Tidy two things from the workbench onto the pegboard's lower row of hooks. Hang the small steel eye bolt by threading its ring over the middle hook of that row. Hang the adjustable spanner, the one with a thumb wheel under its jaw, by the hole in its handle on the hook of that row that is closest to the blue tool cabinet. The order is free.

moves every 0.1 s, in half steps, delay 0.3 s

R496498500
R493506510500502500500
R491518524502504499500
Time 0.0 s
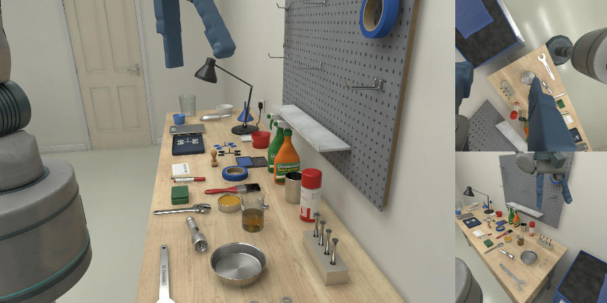C521 R480517392500600500421500561090e392445426

R488534545503506501500
R483550565503508503500
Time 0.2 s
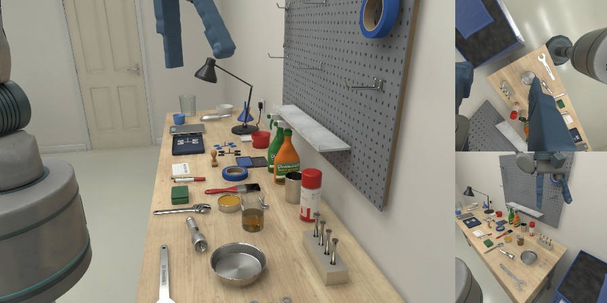C521 R480517392500600500421500561090e392445426

R481562579506512504500
R481568583506514504500
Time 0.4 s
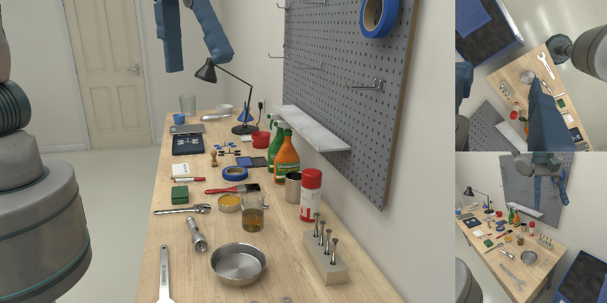C521 R480520395500600501422499563090e392444427

R479568584505514502500
R480568586505514502500
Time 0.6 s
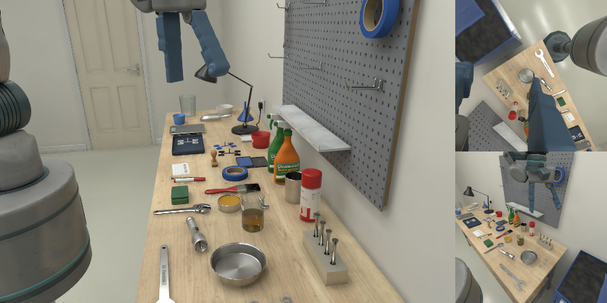C521 R478528405498600503425497566090e390444429

R478568587504514500500
R480570586506516499500
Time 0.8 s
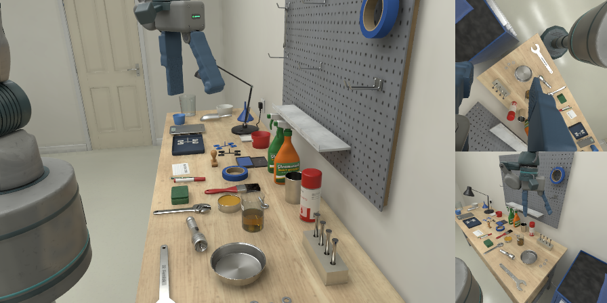C521 R476534411497600504428495569090e390444430

R482570585506516499500
R481568583506516499500
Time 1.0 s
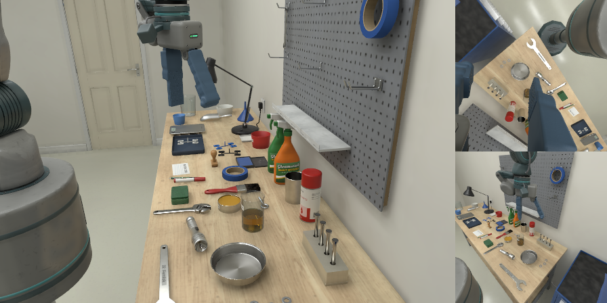C521 R474541420497600505432494573090e389443432

R482568585506516499500
R480568586508516498500
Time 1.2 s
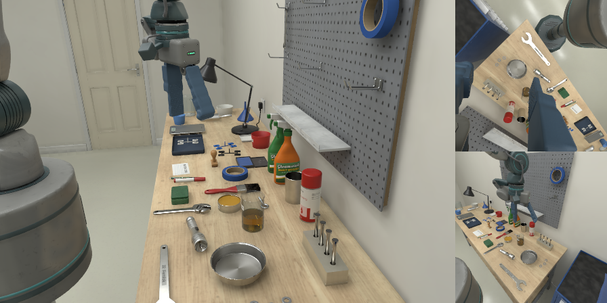C521 R472551431497600508437492577090e390443434

R480570586508516498500
R480570586508516498500
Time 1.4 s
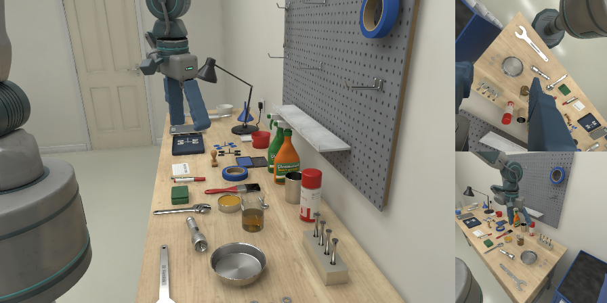C521 R471558440497600509442491581090e392444436

R480568586509516500500
R480568586509514500500
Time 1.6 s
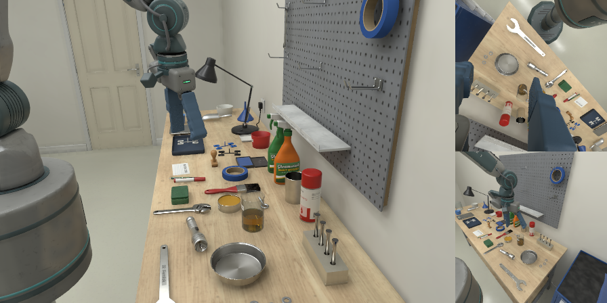C521 R469564447498599511445490583090e393444437

R482568585510514502500
R482570585510516502496
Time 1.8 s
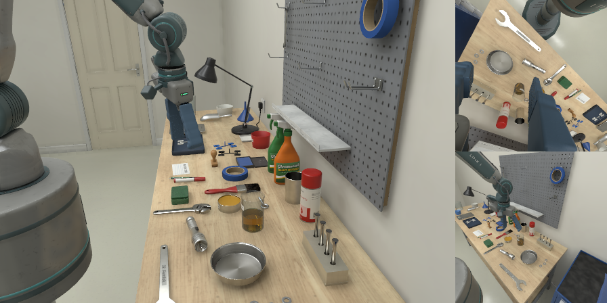C521 R467571456499599513450488586090e396445439

R482570585510516502500
R482572585507516501489
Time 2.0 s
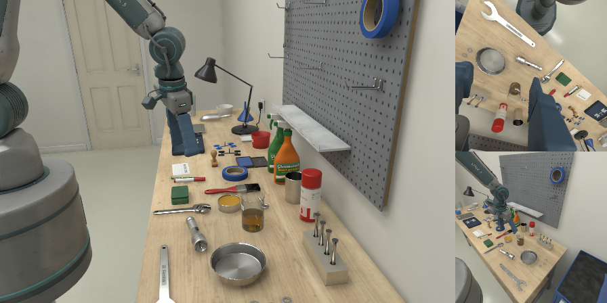C521 R465581467499599517456484588090e402448444

R482574581508516503500
R483576578506516504490
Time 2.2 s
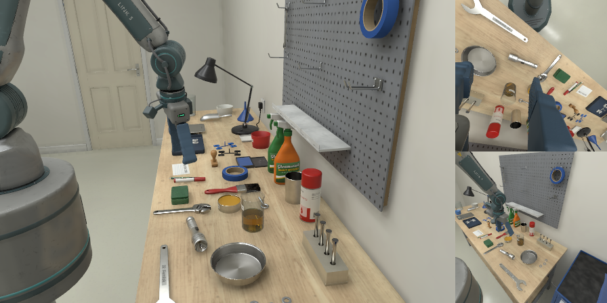C521 R464586474498598519460482590090e405449446

R485578577505514502500
R484580576503514503485
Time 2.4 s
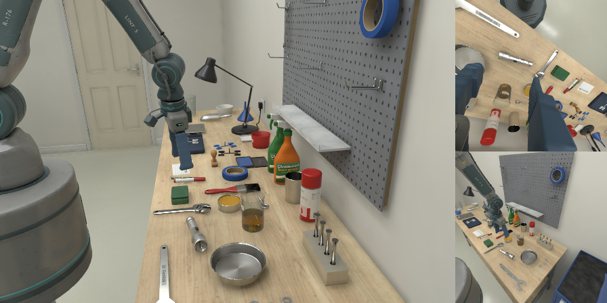C521 R462596485498598521467479592079e413454453

R483582574503514503500
R486584570501514502486
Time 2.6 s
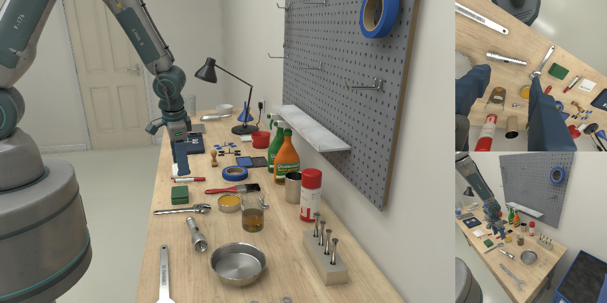C521 R460602491498597522471478593069e416456456

R486586566501512502500
R487588563501510502493
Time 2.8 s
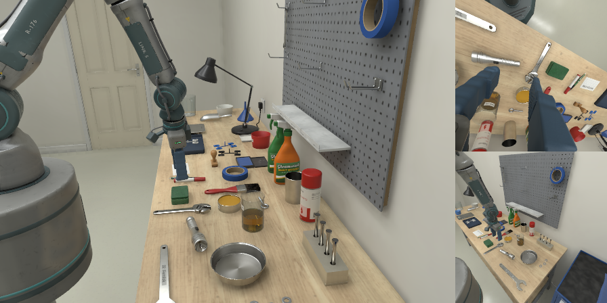C521 R459611498498597523476477594055e422461463

R490590555499510503500
R492592545498508501500
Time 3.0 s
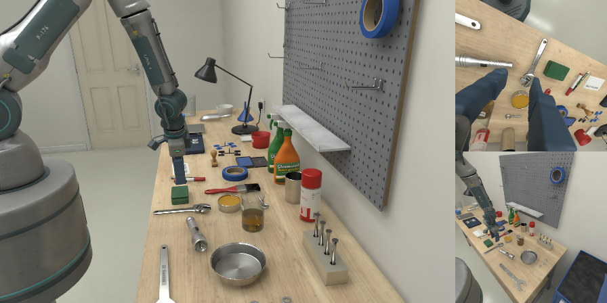C521 R457623507498597523482477596042e428471474

R493590534498508501500
R496584524498508501500
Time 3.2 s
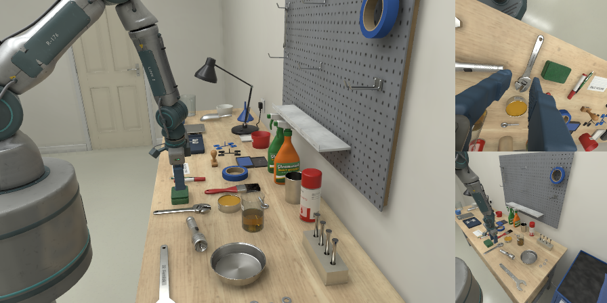C521 R456632513497598522486478597036e432479481

R499570516499506498500
R498552510499504498500
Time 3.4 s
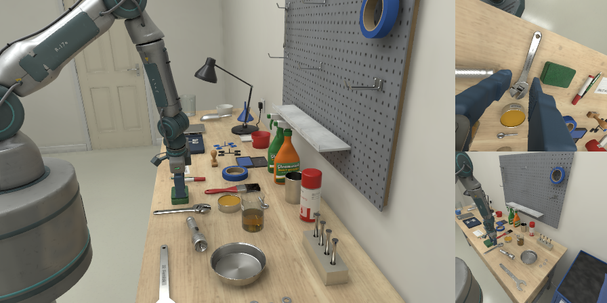C521 R455642517497598521489479597036e435488487

R497530503
R498510501502502499500
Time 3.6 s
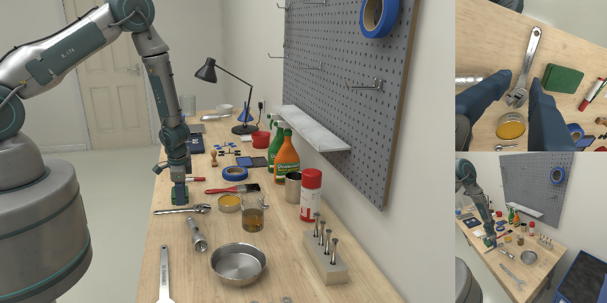C521 R455650519498598520491480598036e438495491

hold
hold
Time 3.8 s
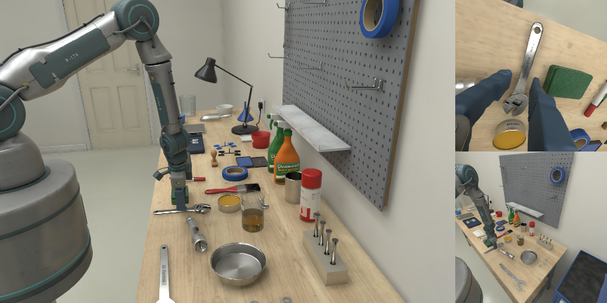C521 R455654519498598519492480598036e438497492

hold
hold
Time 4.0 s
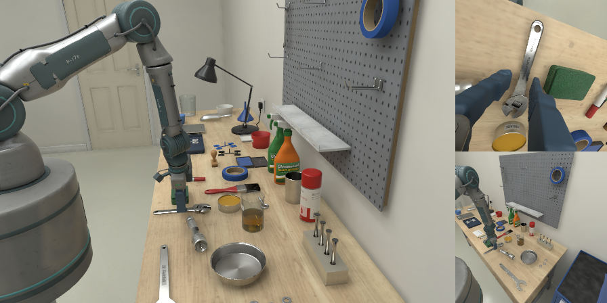C521 R455654519498598520493480598036e439499492

R495498498
R493498499
hold
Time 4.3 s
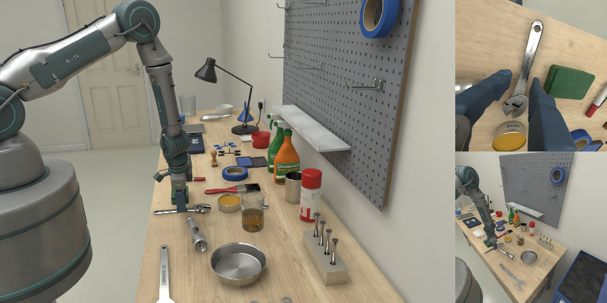C521 R455654519498598520493480598036e439499492

R495498498
hold
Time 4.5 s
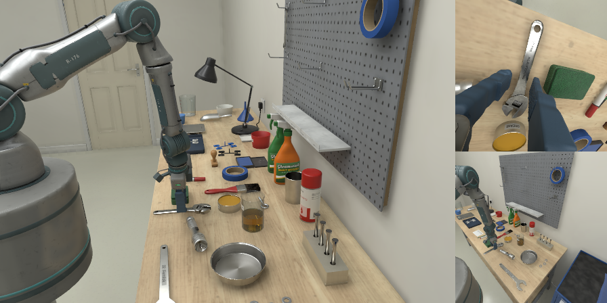C521 R455654519498598520493480598036e439499492

hold
R497508499499502498500
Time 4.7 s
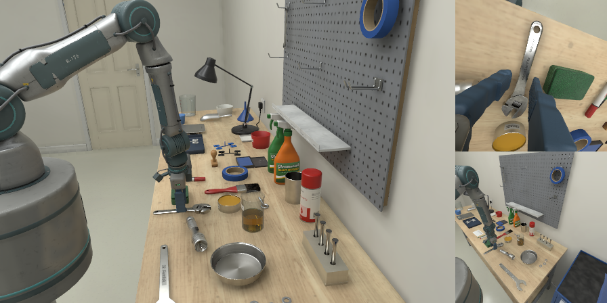C521 R455654519498598520493480598036e439499492

R499518498499502498495
R499524498500502500500
R500522496
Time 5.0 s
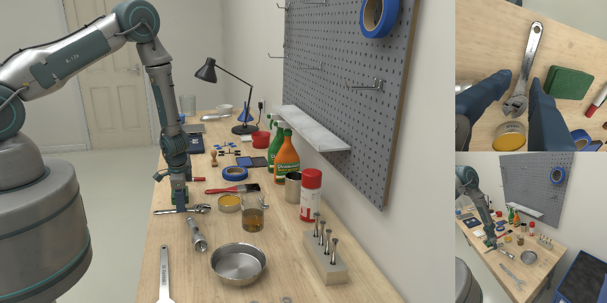C521 R455654519498598520493480598036e439499492

R498518496
R497510497
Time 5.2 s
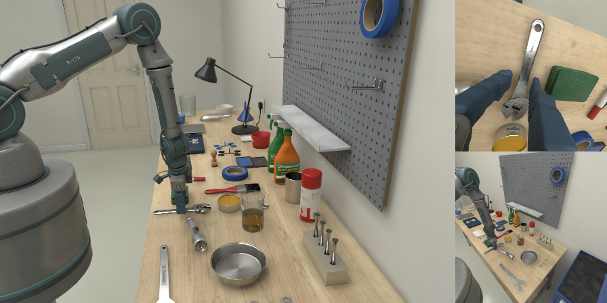C521 R455657519499598520494480598032e439500493

R495506498
R495506498
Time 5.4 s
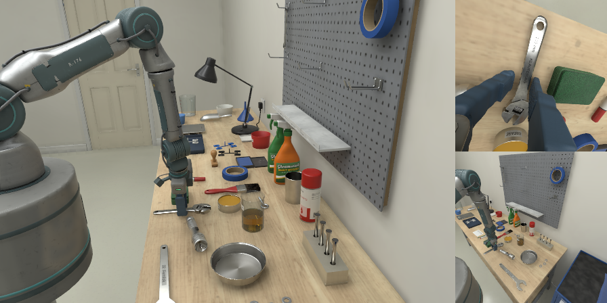C521 R455659519499598520494480598031e440503493

R495506498500500500469
R496506500
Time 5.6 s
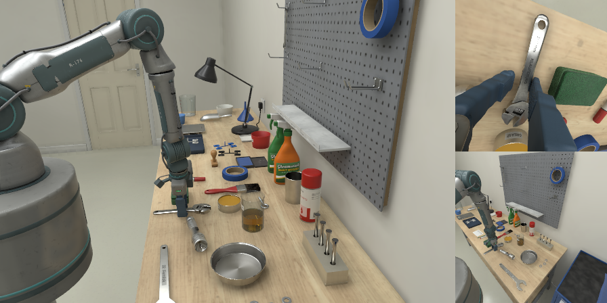C521 R455660519499598520494480598031e441504494

hold
hold
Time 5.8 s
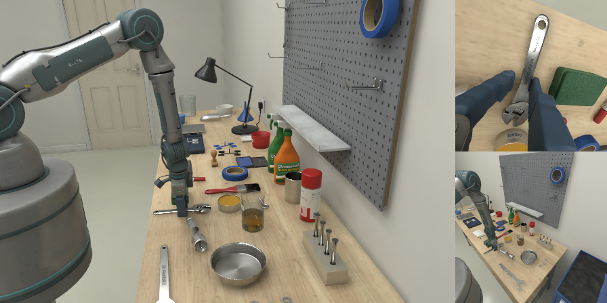C521 R455660519499598520494480598030e441504494

hold
hold
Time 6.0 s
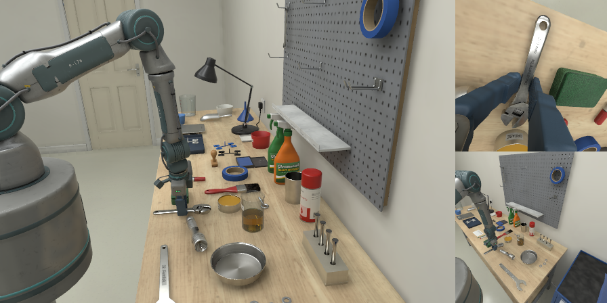C521 R455660518499598519494481598020e441504494

R498480501502502499500
R499452498502504499500
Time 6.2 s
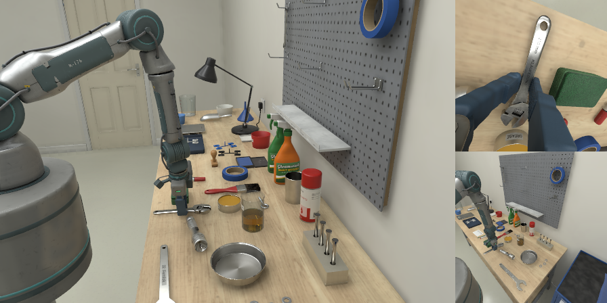C521 R455660518499598519494481598020e441504494

R503420492503512497500
R509398481503520497500
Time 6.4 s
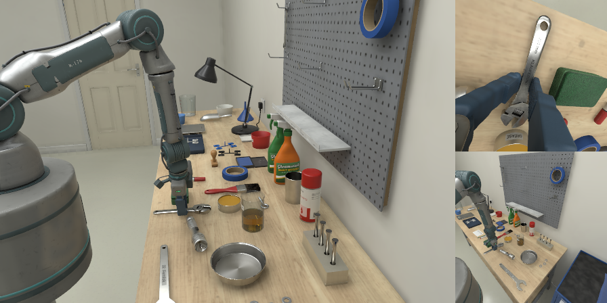C521 R455660519499598520495480598020e440503494

R520392467503528497500
R530398455503536497500
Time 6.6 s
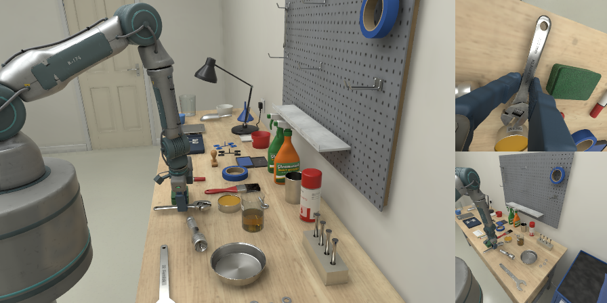C521 R456652519501598521498479598020e438496491

R541408446503544497500
R549414438503550497500
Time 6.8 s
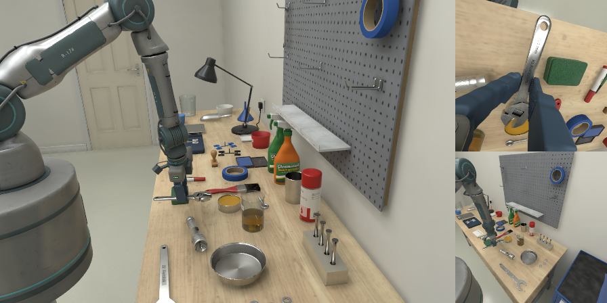C521 R458643517503598521504479598020e436491489

R552416435505552496500
R551418433506554495500
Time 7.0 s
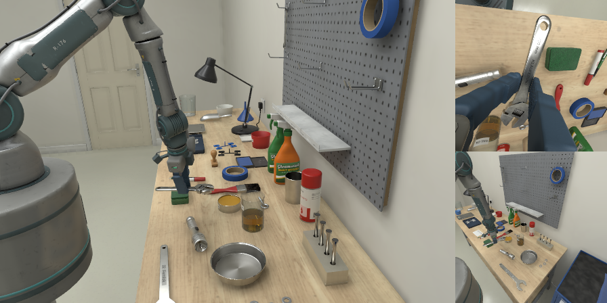C521 R463631510508597522522477595020e432478479

R553418432509554496500
R553420432509556496500
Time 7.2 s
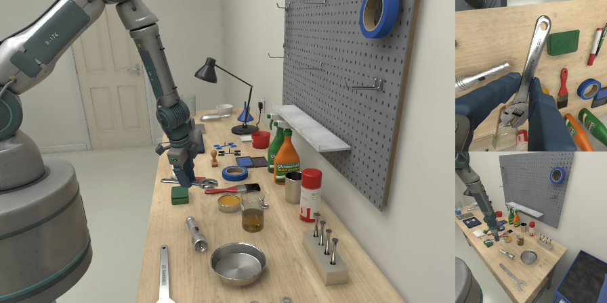C521 R467625505512597521535476591020e431475476

R554422431510556498500
R556424430512556497500
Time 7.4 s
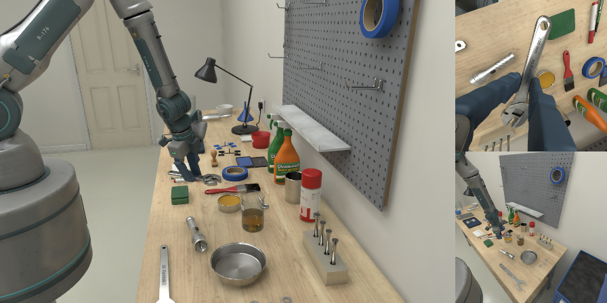C521 R473616499517596522551472582020e428469469

R558426430512556497500
R558428430512558497500
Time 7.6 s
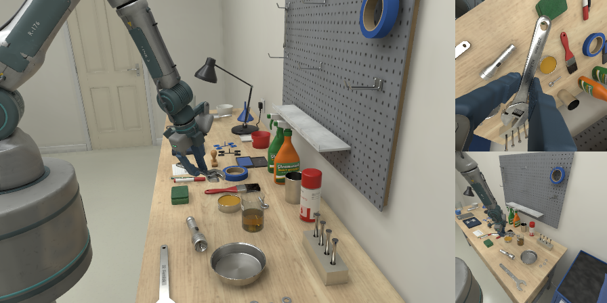C521 R480606490524595521569468565020e423461459

R558428430513556499500
R556428430514556498500
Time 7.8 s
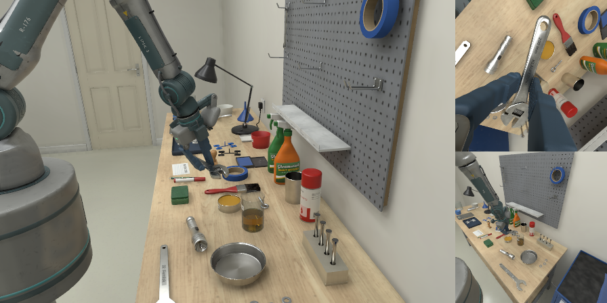C521 R487598483528594520580465549020e420458454

R558428430514556496500
R558428430512556497500
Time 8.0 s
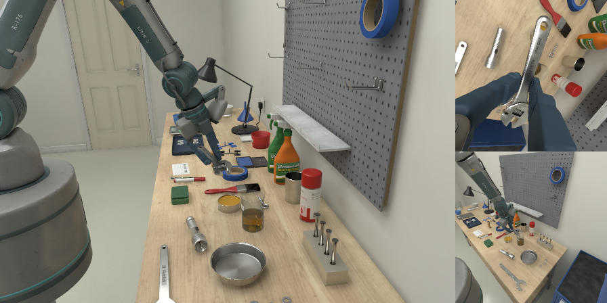C521 R493591476533593519588463530020e417455449

R558428430512556497500
R557426428512556497500
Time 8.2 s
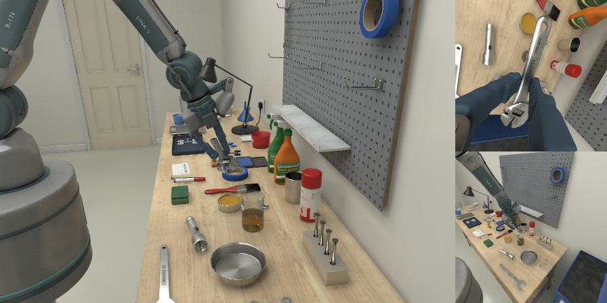C521 R500584468537592517592461510020e414453446

R557426428513556494500
R558426430515556493500
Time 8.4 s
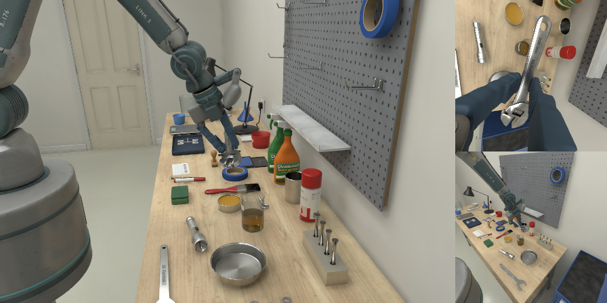C521 R506577461540591513592461490020e412452443

R559426431514556492500
R562428434513554490500
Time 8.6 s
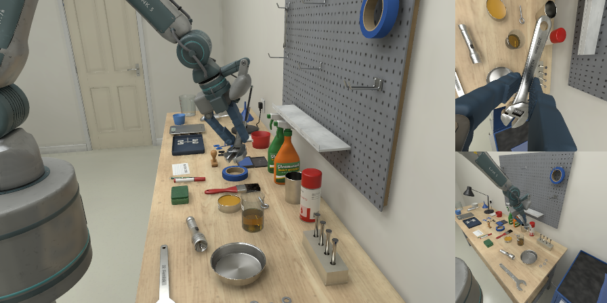C521 R513569454543590509587461471020e411451441

R571434443512550488500
R580442453513548485500
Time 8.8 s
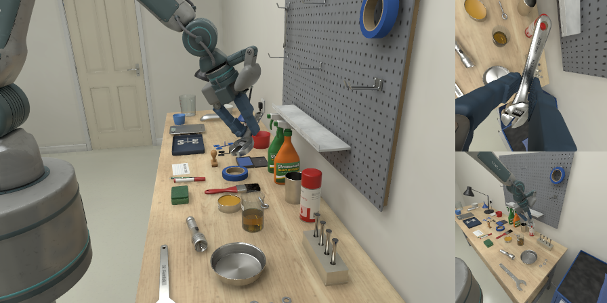C521 R519562447547588505578461452020e411451439

R584452468513544485500
R582462482513540485500
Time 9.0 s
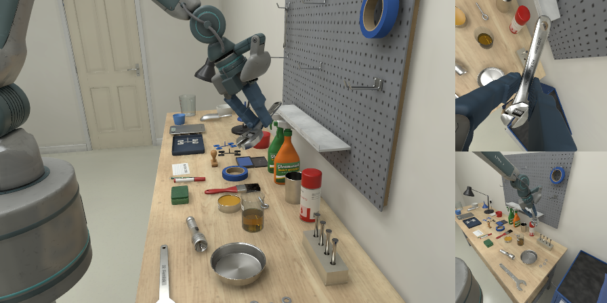C521 R527555440551586500567461437020e412452438

R566474496512536488500
R545484502512532492500
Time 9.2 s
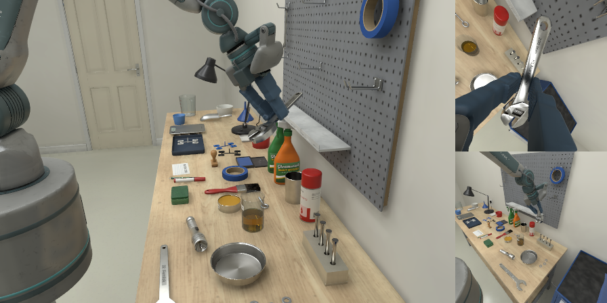C521 R533552437554584496557461428020e413452438

R520490504509520496500
hold
